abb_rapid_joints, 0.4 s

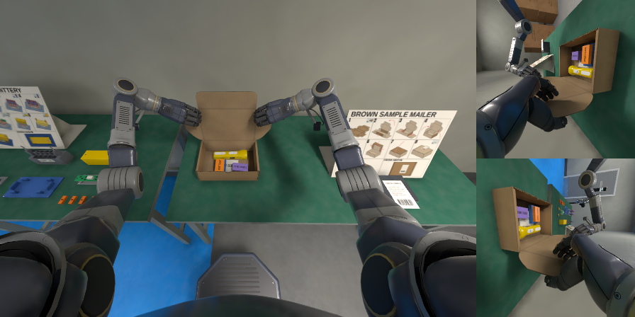R joints 24 62 -37 54 86 -86 -124, 649 -114 206, 60 37 -71, -53 85 0, 51, tips 15 14 124, 21 80 125, 4 80 125, -13 79 121, -27 82 109. L joints 23 63 -16 46 71 -100 -135, 650 199 206, 60 -38 -71, 53 85 0, 51, tips 16 -13 125, 21 -79 125, 4 -79 125, -12 -80 122, -27 -82 109. Torso joints 593. Base. Head 0 53. Camera 112 0 646, 60 0 -80, 0 -100 0
T_ROB_R: MoveAbsJ [24.0,62.3,-36.8,54.4,85.6,-85.8,-124.2], vmax, fine, tool0;
T_ROB_R: g_MoveTo 51.0;
T_ROB_R: Set_thumb [14.8,13.6,124.2];
T_ROB_R: Set_index [20.8,79.7,125.1];
T_ROB_R: Set_middle [3.8,79.5,125.3];
T_ROB_R: Set_ring [-12.6,79.5,121.5];
T_ROB_R: Set_little [-27.0,82.4,109.3];
T_ROB_L: MoveAbsJ [23.1,62.6,-15.5,46.4,71.3,-100.1,-134.6], vmax, fine, tool0;
T_ROB_L: g_MoveTo 51.1;
T_ROB_L: Set_thumb [15.5,-13.0,124.7];
T_ROB_L: Set_index [21.0,-78.8,125.3];
T_ROB_L: Set_middle [3.9,-79.4,125.3];
T_ROB_L: Set_ring [-12.1,-80.3,121.8];
T_ROB_L: Set_little [-27.3,-81.6,109.5];
Set_torso [592.7];
Set_base [0.0,0.0,0.0];
Set_head [-0.1,52.6];

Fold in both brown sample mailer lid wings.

T_ROB_R: MoveAbsJ [29.1,52.9,-41.6,76.6,73.3,-74.4,-100.3], vmax, fine, tool0;
T_ROB_R: g_MoveTo 44.8;
T_ROB_R: Set_thumb [15.4,21.0,123.7];
T_ROB_R: Set_index [20.8,76.2,125.1];
T_ROB_R: Set_middle [3.8,77.5,124.8];
T_ROB_R: Set_ring [-12.7,79.7,121.6];
T_ROB_R: Set_little [-28.0,76.4,109.3];
T_ROB_L: MoveAbsJ [24.4,49.1,-15.4,72.3,63.9,-91.6,-113.8], vmax, fine, tool0;
T_ROB_L: g_MoveTo 40.2;
T_ROB_L: Set_thumb [15.2,-14.7,123.9];
T_ROB_L: Set_index [21.0,-77.9,125.3];
T_ROB_L: Set_middle [3.9,-78.8,125.3];
T_ROB_L: Set_ring [-12.1,-77.8,121.8];
T_ROB_L: Set_little [-27.3,-79.6,109.5];
Set_torso [591.8];
Set_base [0.2,-0.2,0.0];
Set_head [-0.2,52.6];
